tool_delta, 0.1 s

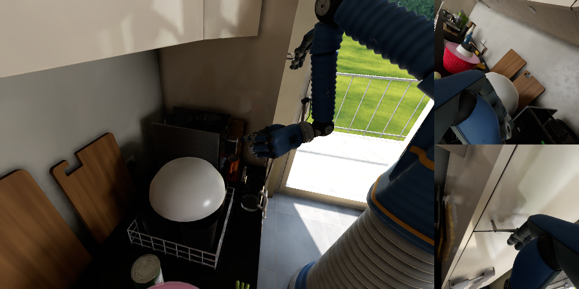R 435 159 947, 0 100 0, -53 0 85, 154, tips 26 -17 196, 37 167 199, 7 168 200, -22 168 194. L 138 415 717, -82 36 44, 48 0 88, 0, tips 37 -70 129, 32 -77 198, 11 -70 120, -18 -64 106. Camera 698, 2 53 85, 100 -4 0

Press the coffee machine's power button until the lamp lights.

R500500500500500500500i500500500 L495507474500500500500t500499500i500499500m500499500r500500500
